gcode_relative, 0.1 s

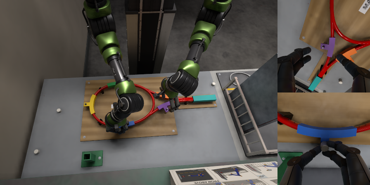R 436 -187 64, 14 2 -99, -14 99 0, 5, tips 0 -13 144, 12 15 146, -12 2 144. L 327 60 115, 16 8 -98, -92 -36 -18, 63, tips 0 41 145, 12 -39 147, -12 -39 147. Base. Camera 630 -123 825, -46 5 -89, 7 100 2

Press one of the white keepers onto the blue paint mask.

T1 G91 G1 X-0.4 Y-0.4 Z-0.8 A0.0 B0.0 C0.0 S0.0
T1 M100 (thumb) 0.0 -4.5 2.6
T1 M100 (index) 0.0 3.9 1.3
T1 M100 (middle) 0.0 2.0 1.6
T2 G91 G1 X-0.4 Y-0.1 Z0.1 A0.0 B0.0 C0.0 S63.8
